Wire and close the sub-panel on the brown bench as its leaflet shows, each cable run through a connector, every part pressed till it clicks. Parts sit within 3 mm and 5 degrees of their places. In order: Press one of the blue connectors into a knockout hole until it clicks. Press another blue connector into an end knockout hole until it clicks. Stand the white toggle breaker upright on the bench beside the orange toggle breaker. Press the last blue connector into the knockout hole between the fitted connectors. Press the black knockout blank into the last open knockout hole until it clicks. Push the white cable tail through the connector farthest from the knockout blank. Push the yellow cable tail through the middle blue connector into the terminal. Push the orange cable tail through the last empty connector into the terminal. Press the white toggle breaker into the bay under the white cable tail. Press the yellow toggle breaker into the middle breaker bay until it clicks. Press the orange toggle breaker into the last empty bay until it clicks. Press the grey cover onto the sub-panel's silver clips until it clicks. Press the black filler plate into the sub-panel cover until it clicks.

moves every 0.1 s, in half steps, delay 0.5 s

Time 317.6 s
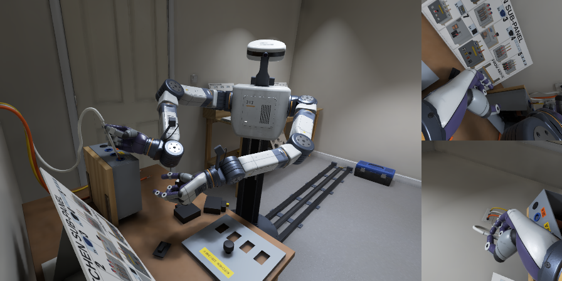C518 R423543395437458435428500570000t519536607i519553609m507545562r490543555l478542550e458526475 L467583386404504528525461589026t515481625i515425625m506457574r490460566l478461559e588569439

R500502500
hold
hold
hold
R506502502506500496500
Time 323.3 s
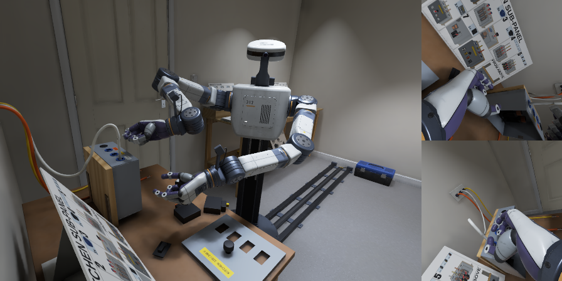C518 R437555403436537433428500570005t518532606i518562608m506544574r490540566l479539560e452514485 L467583386404504528525461589026t515481625i515425625m506457574r490460566l478461559e588569439

hold
R501500498
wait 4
Re509484499
Re516472497
R506496502t500499500i500501500e518468498
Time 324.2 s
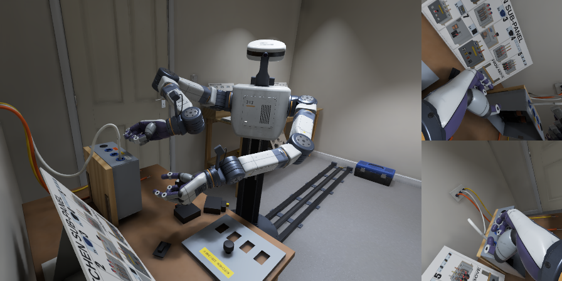C518 R437555403435537433428500570005t518532606i518562608m506544574r490540566l479539560e452514485 L467583386404504528525461589026t515481625i515425625m506457574r490460566l478461559e588569439

R519490517499500497500e506474506
R534488531498498493500
R546498531492498476500t500499500
R552514521485496459500
R549530507480494448500
R539538497479494446500
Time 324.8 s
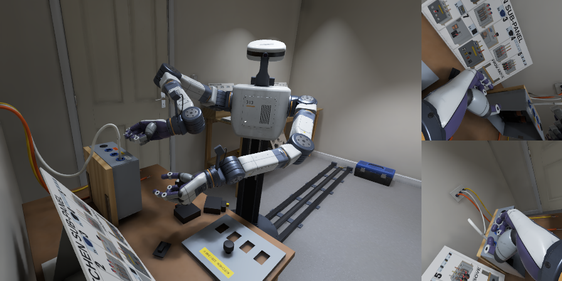C518 R437554403435537433428500570006t518532606i518562608m506544574r490540566l479539560e454509484 L467583386404504528525461589026t515481625i515425625m506457574r490460566l478461559e589569439

R534542493480494444500
R532542492480494444500
R532540492479492446500
R532538494479492446500e468530537
R527530495478494448500
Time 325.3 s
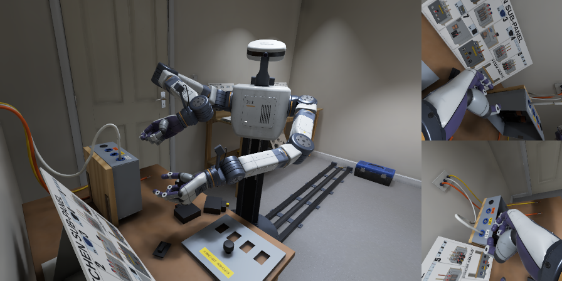C518 R450558408453547425431533565007t518531606i518563608m506544574r490540566l479539560e448510491 L467583386404504528525461589026t515481625i515425625m506457574r490460566l478461559e588569439

R525524496476494447500
R520516498474496446500
R514508503472496448500
R509496505471498449500
R504486506471498451500
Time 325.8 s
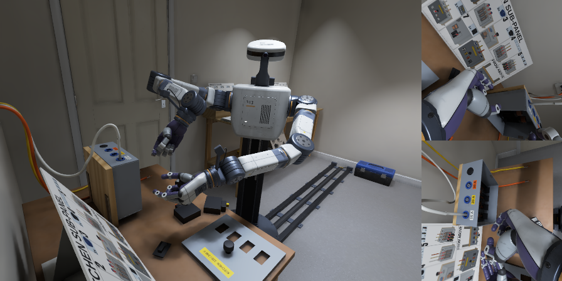C518 R459568406477549416451569553007t518531606i518563608m506544574r490540566l479539560e442516498 L467583386404504528525461589026t515481625i515425625m506457574r490460566l478461559e588569439

R499474508469500451500
R494464511466502452500e478524575
R486452514466506452500e482520574
R484442516465508454500e487518572
R479434516465508454500e490522569
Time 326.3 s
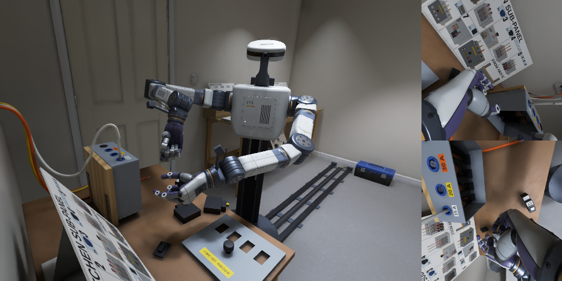C518 R464568406499530405492595530007t518531606i518563608m506544574r490540566l479539560e432527515 L467583386404504528525461589026t515481625i515425625m506457574r490460566l478461559e589569439

R479428518463506455500e494520564
R477428517465506456500e498512559
R479428518465504454500
R481426517465502454500
R482430515465502456500
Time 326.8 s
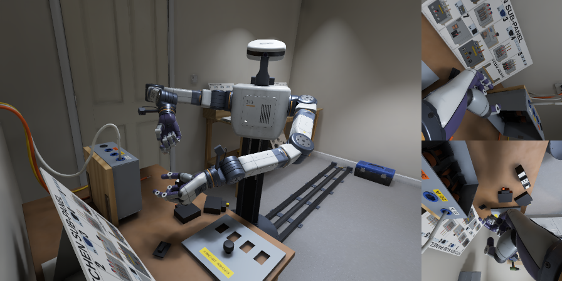C518 R461554409500500400533594500007t518531606i518563608m506544574r490540566l479539560e428533532 L467583386404504528524461589026t515481625i515425625m506457574r490460566l478461559e589569439

R485444512471500462500
R488456509477498470500
R493462508479498476500
R493464508481498476500
R494466506483498477500
